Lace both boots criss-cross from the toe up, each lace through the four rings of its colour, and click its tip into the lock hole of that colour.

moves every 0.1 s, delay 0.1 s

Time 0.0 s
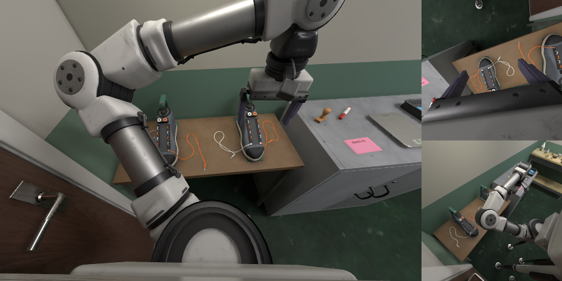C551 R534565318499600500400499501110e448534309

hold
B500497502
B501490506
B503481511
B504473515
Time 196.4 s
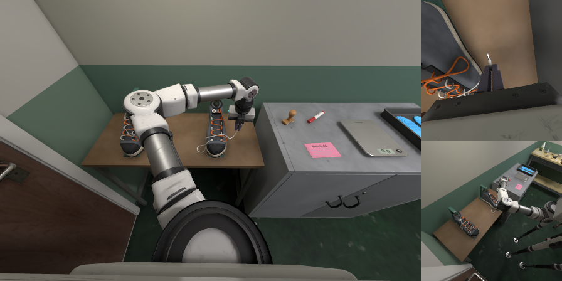C551 R532626371501600506600498503005e451559322

R484483480502457487500
R481489486502458485500
R479495493502460483500
R477500500503461481500
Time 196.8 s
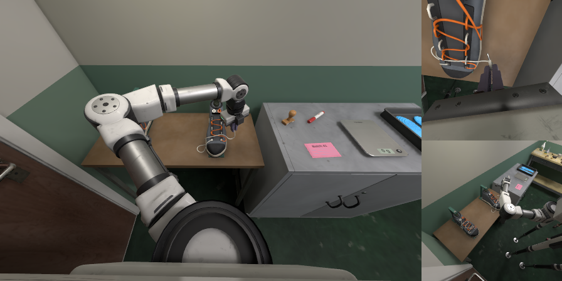C551 R525619364515598514578480559005e435558309

R476504504504463481500
R476506506504469482500
R478506506503475485500
R485504504502485491500
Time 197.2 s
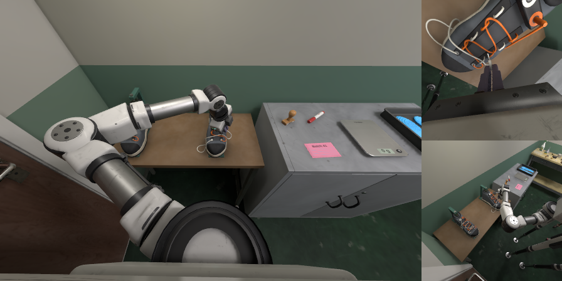C551 R514621366529590532530460586005e423565294

R494502502501494496500
R499501501
hold
hold
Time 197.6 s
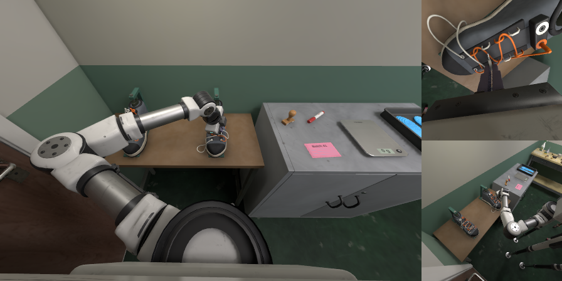C551 R512622366531589534524458588005e422566292

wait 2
R497501501500499500500
R493502503
R490503505500497500500
R488503506500493500500
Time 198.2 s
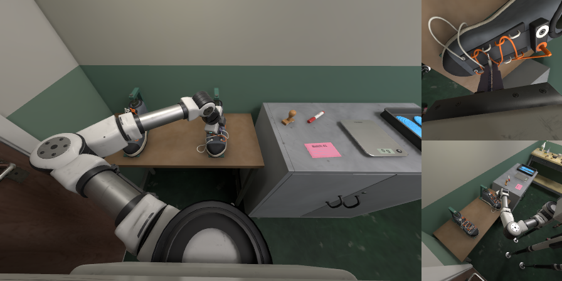C551 R510622367531589535523458588005e421567291

R488503506501487504500
R489503506502482509500
R493504505502480513500
R495503504502481513510
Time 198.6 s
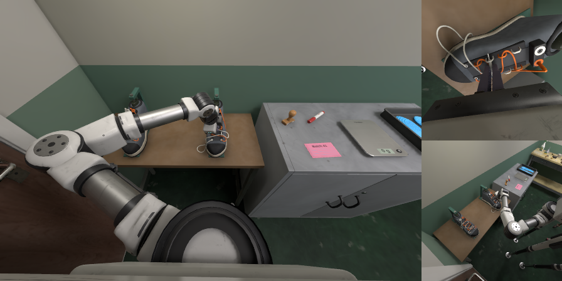C551 R506624370516590541508458590005e424560295

R497501502501488508500
R499500501500495503500
hold
R500500500
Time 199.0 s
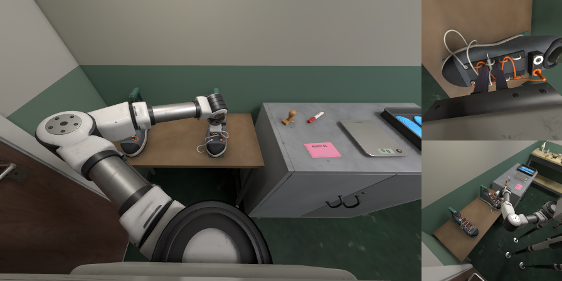C551 R505624370501590543499457590015e428557299

R501494496
R501488494
R498489494
R495493496
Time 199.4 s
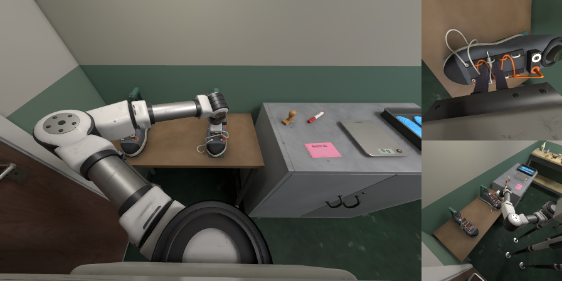C551 R505621369501590543499457590015e427555298

R495497498
hold
R499500500
hold
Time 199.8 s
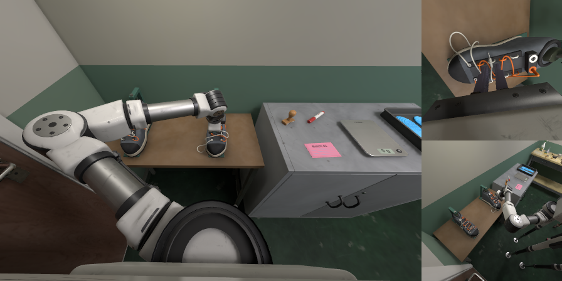C551 R503620368501590543499457590015e426555296

hold
R488501500
R478503501
R481508503
R494512505
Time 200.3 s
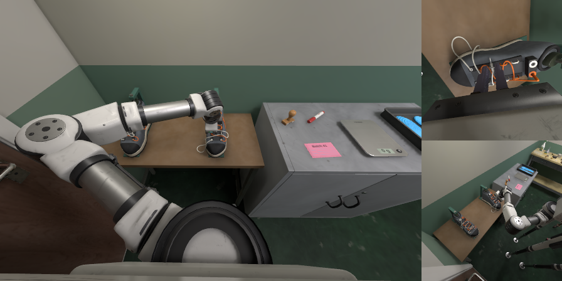C551 R498621368501590543499457590015e423556292

R501513506
R501510505500500501485
R500505502
R500502501
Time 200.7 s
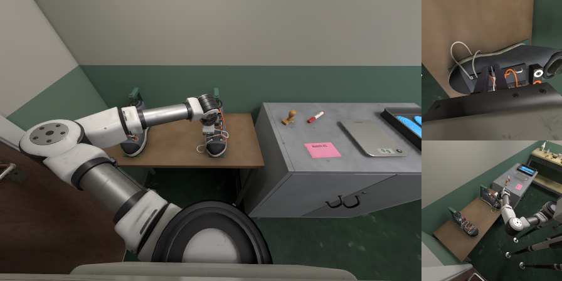C551 R497625370500590543500457590015e424558294

hold
hold
hold
hold
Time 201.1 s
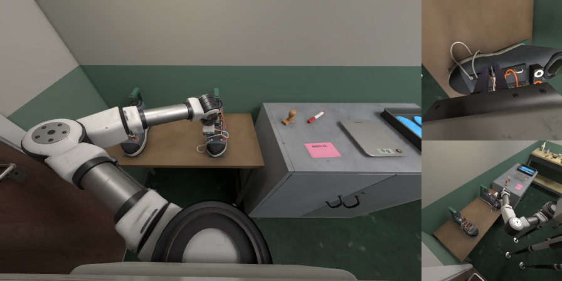C551 R497625370500590543500457590013e424558294

hold
hold
hold
R499502501
R493501500
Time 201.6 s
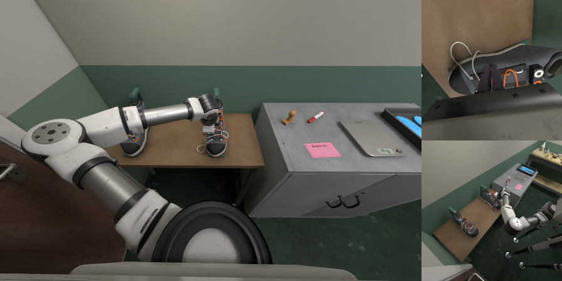C551 R497625370500590543500457590005e424558294

R485500500500500500500
R474499500497502501500
R466500501493506503500
R464508510488513505500
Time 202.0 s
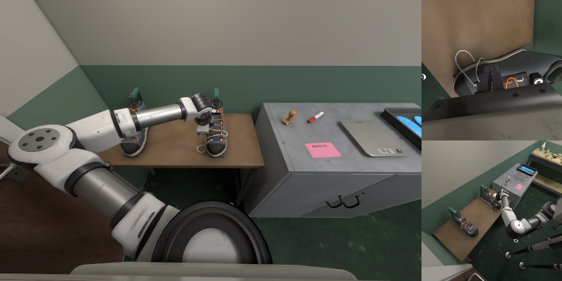C551 R488625370500592539504461592005e421558288

R466520521483519507500
R472531529481521507500
R478538531482521505500
R484539525483519503500
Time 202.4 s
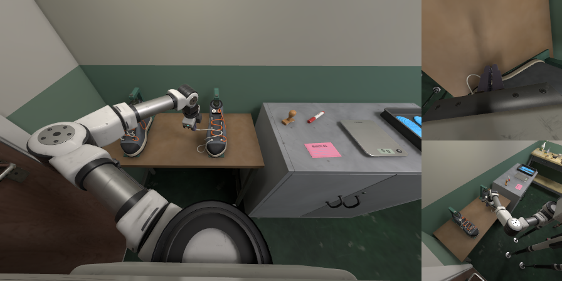C551 R476636380501599514532487594005e426563298

R487537517486517502500
R490530509492511502500
R492523504497504501500
R495512502
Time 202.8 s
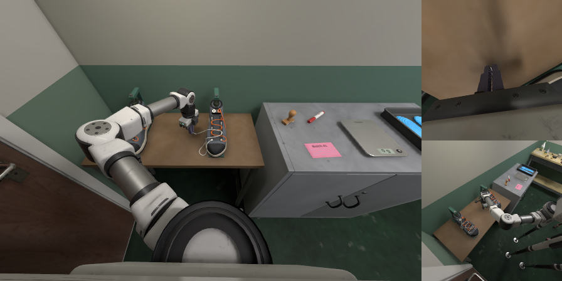C551 R472649385500600500547500588005e431571307

R498505501500500500510
hold
hold
hold
hold
